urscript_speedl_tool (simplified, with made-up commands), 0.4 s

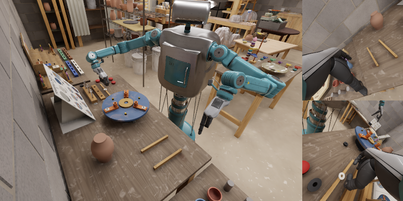R -341 643 1022, 0 100 -1, 71 -1 -71, 21, tips 17 22 106, 17 72 107, 6 44 74. L 262 494 474, 0 100 1, 65 0 76, 72, tips 15 12 123, 16 -106 124, 6 -44 74. Base. Camera 706, 2 61 79, 100 -3 0

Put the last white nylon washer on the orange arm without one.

right: speedl(in_tool([0.000, -0.016, 0.017, -0.01, 0.00, -0.04]), a=5)
right: rq_move(198)
right: set_thumb([0.000, 0.000, 0.000])
right: set_index([0.000, 0.000, 0.000])
right: set_middle([0.000, 0.000, 0.000])
left: speedl(in_tool([0.000, 0.000, 0.000, 0.00, 0.00, 0.00]), a=5)
left: rq_move(64)
left: set_thumb([0.000, 0.000, 0.000])
left: set_index([0.000, 0.000, 0.000])
left: set_middle([0.000, 0.000, 0.000])
set_base([0.000, 0.000, 0.000])
